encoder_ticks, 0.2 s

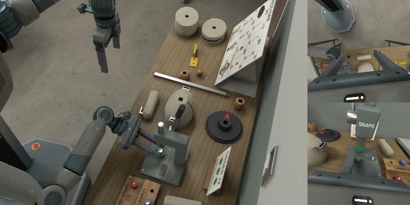R joints 42 2 -73 93 -20 -90 -103, 690 73 833, 88 -10 -47, -11 -99 0, 34. L joints 102 56 -80 128 108 -102 71, 452 273 1096, 0 0 -100, 4 100 0, 116. Torso joints 704. Camera 800 -493 1990, -13 56 -82, 97 24 0
2530,2071,1221,3102,1820,1019,872,34,3205,2687,1143,3501,3275,891,2861,116,704

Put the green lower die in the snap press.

2524,2071,1218,3148,1819,975,857,34,3148,2717,1135,3457,3225,883,2615,105,704
